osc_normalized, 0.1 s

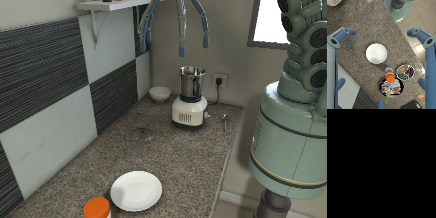R 416 225 574, 0 0 -100, 0 100 0, 173, tips 0 -93 192, 88 -29 192, 55 75 192, -55 75 192, -88 -29 192. Camera 171 865 738, 34 -81 -48, -92 -39 0

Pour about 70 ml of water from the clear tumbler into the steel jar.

[0.066, -0.033, -0.090, 0.000, 0.002, 0.014, -0.71, 0.000, 0.020, 0.001, -0.026, 0.010, 0.001, -0.013, -0.026, 0.001, 0.013, -0.026, 0.001, 0.026, 0.010, 0.001]
